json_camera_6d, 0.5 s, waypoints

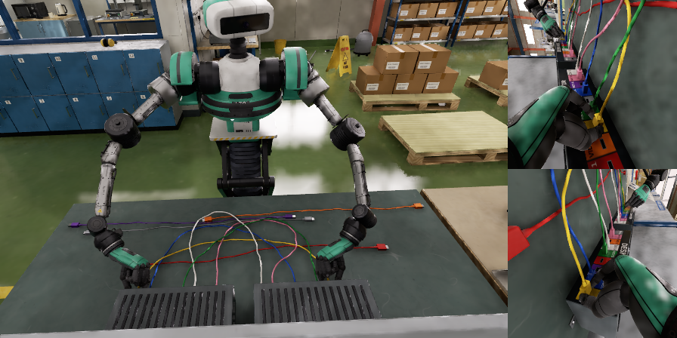R -341 359 797, 5 98 -17, 100 -4 8, 5, tips 23 33 124, 15 61 125, 7 45 63, -10 44 55, -22 42 51. L 221 334 800, 1 99 -15, 100 -1 -4, 5, tips 19 -33 124, 16 -62 125, 7 -45 63, -10 -43 56, -22 -41 51. Base. Camera 795, -3 -81 -59
{"right": {"position": [-0.341, 0.359, 0.797], "rotation": [-0.072, 0.172, 0.982, 0.996, -0.039, 0.080], "gripper": 0.005, "thumb": [0.023, 0.033, 0.124], "index": [0.015, 0.061, 0.125], "middle": [0.007, 0.045, 0.063], "ring": [-0.010, 0.044, 0.055], "little": [-0.022, 0.042, 0.051]}, "left": {"position": [0.221, 0.334, 0.800], "rotation": [0.037, 0.152, 0.988, 0.999, -0.012, -0.035], "gripper": 0.005, "thumb": [0.019, -0.033, 0.124], "index": [0.016, -0.062, 0.125], "middle": [0.007, -0.045, 0.063], "ring": [-0.010, -0.043, 0.056], "little": [-0.022, -0.041, 0.051]}, "base": [0.000, 0.000, 0.000]}

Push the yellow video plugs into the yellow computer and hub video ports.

{"right": {"position": [-0.340, 0.359, 0.797], "rotation": [-0.016, 0.175, 0.984, 0.998, -0.052, 0.025], "gripper": 0.000, "thumb": [0.021, 0.068, 0.107], "index": [0.022, 0.028, 0.108], "middle": [0.007, 0.044, 0.063], "ring": [-0.010, 0.043, 0.056], "little": [-0.021, 0.042, 0.051]}, "left": {"position": [0.222, 0.333, 0.800], "rotation": [-0.012, 0.156, 0.988, 1.000, -0.007, 0.013], "gripper": 0.000, "thumb": [0.019, -0.066, 0.108], "index": [0.023, -0.027, 0.107], "middle": [0.007, -0.045, 0.063], "ring": [-0.010, -0.043, 0.055], "little": [-0.021, -0.041, 0.052]}, "base": [0.000, 0.000, 0.000]}
